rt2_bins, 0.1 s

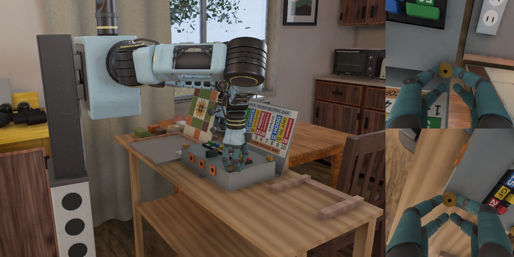R 398 -184 83, 0 0 -100, 81 58 0, 21, tips 19 -18 131, 19 19 131, -19 8 128, -19 -9 128. L 547 153 82, 0 0 -100, -25 97 0, 19, tips 19 11 130, 19 -24 134, -19 -14 131, -19 14 131. Base. Camera -147 -1078 497, 39 88 -26, 91 -41 -2

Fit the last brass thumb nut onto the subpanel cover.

0 128 128 128 128 128 128 243 128 129 128 128 127 128 128 127 127 128 129 127 128 128 129 127 128 129 246 128 128 128 128 128 128 128 128 128 128 128 128 128 128 128
